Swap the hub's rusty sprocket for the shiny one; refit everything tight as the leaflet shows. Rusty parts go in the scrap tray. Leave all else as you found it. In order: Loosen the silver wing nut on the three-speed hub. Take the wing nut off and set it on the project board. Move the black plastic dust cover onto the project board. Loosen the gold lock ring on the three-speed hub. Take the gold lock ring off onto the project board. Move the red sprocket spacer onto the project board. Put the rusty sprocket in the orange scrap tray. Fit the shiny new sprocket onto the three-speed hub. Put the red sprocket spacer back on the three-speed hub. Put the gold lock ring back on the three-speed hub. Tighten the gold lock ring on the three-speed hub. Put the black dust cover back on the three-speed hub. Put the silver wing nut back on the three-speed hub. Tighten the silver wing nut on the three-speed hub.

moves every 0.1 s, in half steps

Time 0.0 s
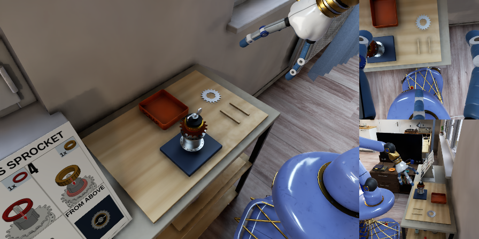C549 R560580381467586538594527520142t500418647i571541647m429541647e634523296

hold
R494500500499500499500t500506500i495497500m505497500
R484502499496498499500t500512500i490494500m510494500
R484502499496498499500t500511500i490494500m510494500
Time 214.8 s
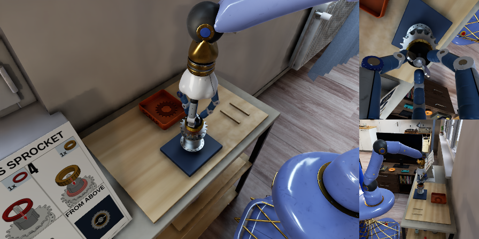C549 R513616357500600500564501423029t500477647i519511646m480512646e589525345

R500500500499604499500t500506499i496497500m504498500
R500500500499608499500t500506499i496498500m504498500
R501500499499608499500t500506499i496498500m504498500
R501500499499608499500t500506499i495498500m504498500
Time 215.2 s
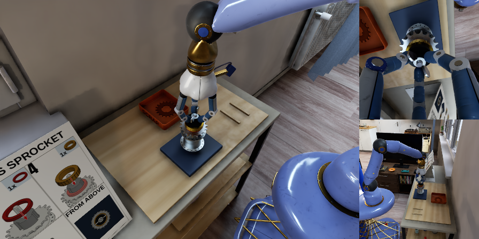C549 R513616357500600500489500401020t500482647i515509647m484509646e588524341

R501500499500608500500t500506499i500500499m504498500
R500500500500608500500t500506499i501500499m504498500
R500500500499608499500t500507499m499500500
R499500499497608500500t500507499
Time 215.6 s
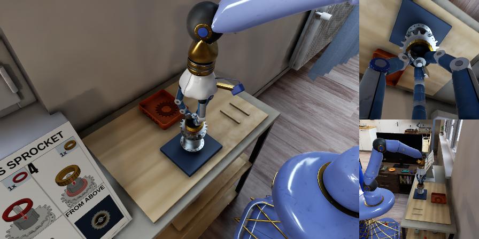C549 R513616357500600500420500441017t500484648i516509647m486509647e587524338

R500500497499608501500t500503498i499499499m502498499
R500500497499608499500t500506496i494496497m507496497
R497500497499608499500t500509495i490494495m511494495
R497500497500608500500t500511495i489494495m512493494
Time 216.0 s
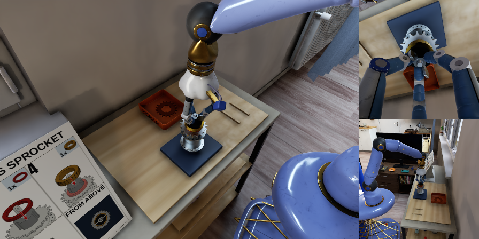C549 R514616357500600500402500518015t500485647i515508646m487507646e586524336

R499498499500608500500
R499498499499606501500
R497498500499608501500
R497498500497608500500
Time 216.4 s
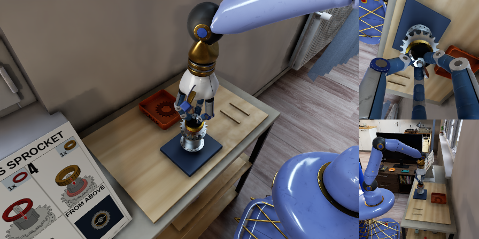C549 R514616357500600500446500584015t500486647i514509646m487507646e586523333

R497500500499608499500
R497500500500608500500
R497498500500608500500
R499498501500608500500
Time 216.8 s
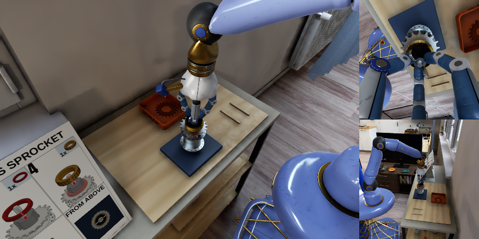C549 R514616357500600500525500597015t500486647i514509646m487507646e585523331

R499500501500608500500
R499500501500608500500
R499500501500608500500
R499500501500600500500t500507497i493495497m509495496
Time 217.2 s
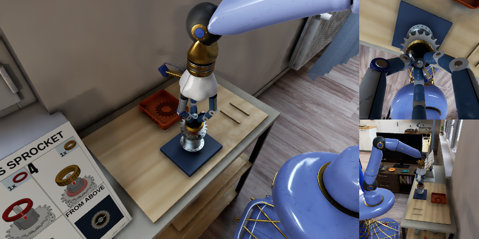C549 R513616357500600500588500548015t500486647i514509646m487507646e584523329

R500498500500560500500t500502499i498498499m503498499
Rt500499500i501500500m499500500
R501500501500496500500t500499500i501501500m499500500
R500500503500486500500t500498500i501501500m498501500
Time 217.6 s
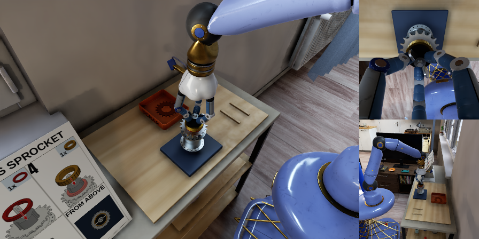C549 R513616357500600500597500525018t500484647i516509646m486508647e584523328

R499500501500476500500i502501500m498501500
R500500500500462500500t500493500i505503500m495503500
R500500500500434500500t500488499i510506500m490507499
R501500501501408501500t500485499i513508500m484511499
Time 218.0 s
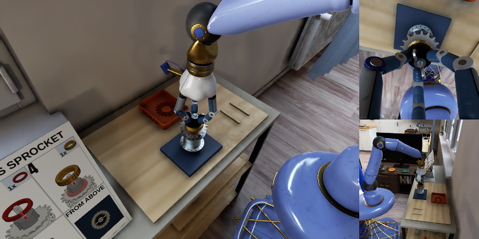C549 R513616357500600500584500554030t500477647i521512646m480509646e584523329

R501500501501396501500t500485499i515508500m481515498
R501498501500392500500t500490500i509505500m483514498e506500517
R500498500500392500500i504502500m492507499
R500500500500394500500m501499501
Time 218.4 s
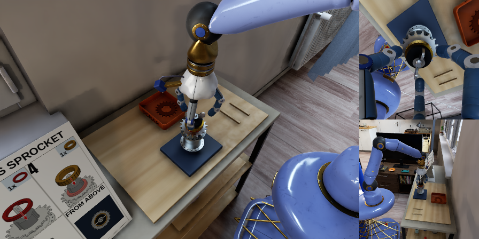C549 R513616357500600500519500598066t500462647i533519646m461524645e585523332

R501500499501394501500m506495502
R500500500501392501500
R500498500500392500500
R500500500500392500500
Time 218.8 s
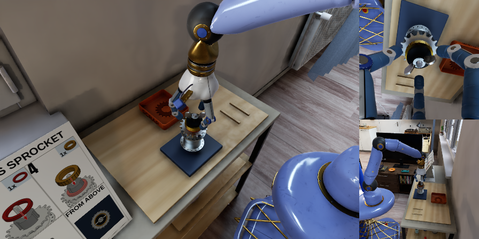C549 R514616357500600500442500581061t500462647i533519646m466520647e586523334

R500500500501392501500
R500500500501394501500
R500500500501394499500
R500500500501394499500
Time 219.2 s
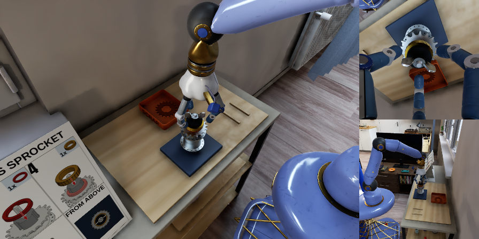C549 R514616357500600500401500514061t500462647i533519646m467519647e586524336

R500498500500394500500
R500498500501392501500
R500500500501392501500
R500500500500394500500
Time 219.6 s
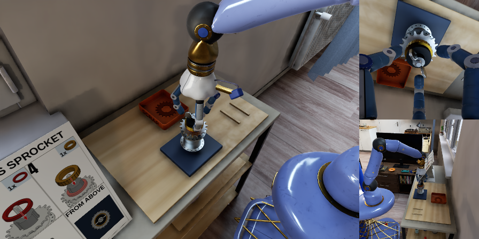C549 R513616357500600500422500437061t500462647i533519646m467519647e587524338

R500500500500394500500
R500500500501392501500
R501500501501392501500
R501500501503394500500
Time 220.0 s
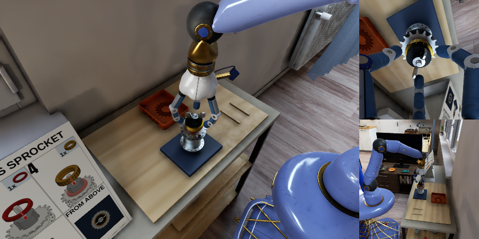C549 R513616357500600500492500400061t500462647i533519646m467519647e588524341

R500500500501394501500e505504521
R500500500501394501500
R501498501501394501500
R501498499501400501500
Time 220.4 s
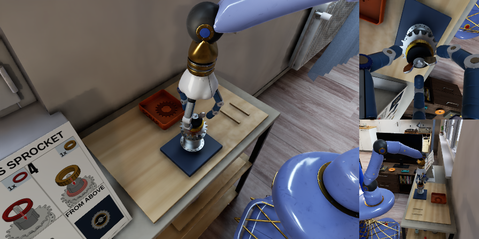C549 R513616357500600500567500425061t500462647i533519646m467519647e589525345

R500500500500438500500
R500500500500478500500
hold
hold
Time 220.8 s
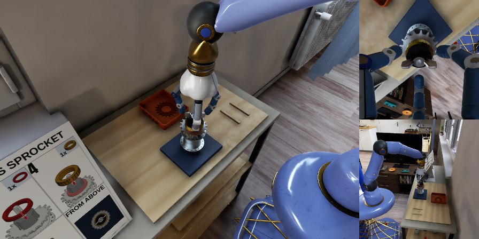C549 R513616357500600500585500447061t500462647i533519646m467519647e589525346

R499500501500504500500t500503500i498499500m502499500
Rt500505500i496498500m504498500
R500500500500504500500t500505500i496498500m504498500
R500500500500506500500t500505500i496498500m504498500
